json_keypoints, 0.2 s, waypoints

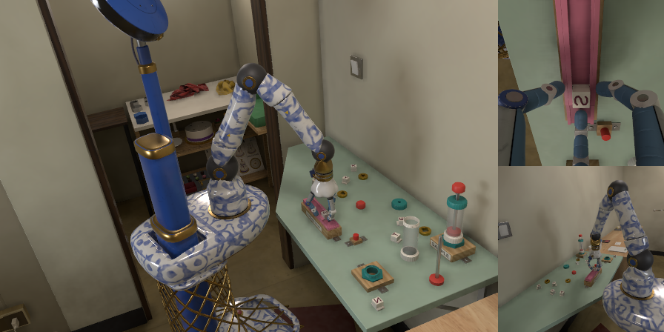R 293 -255 68, 2 4 -100, 66 -75 -2, 44, tips 0 -32 146, 26 15 146, -25 14 147. Camera -607 -1179 980, 48 74 -47, 79 -60 -13
{"arm": {"points": [290.9, -259.6, 187.7, 272.1, -230.9, 68.4, 314.0, -278.8, 67.3], "thumb": [0.0, -31.5, 146.3], "index": [25.7, 14.8, 146.3], "middle": [-24.5, 14.2, 146.5]}}

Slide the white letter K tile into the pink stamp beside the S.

{"arm": {"points": [291.3, -259.3, 194.0, 272.4, -230.4, 74.7, 314.6, -278.7, 73.5], "thumb": [0.0, -29.7, 146.3], "index": [26.3, 15.2, 146.3], "middle": [-26.2, 14.5, 146.3]}}
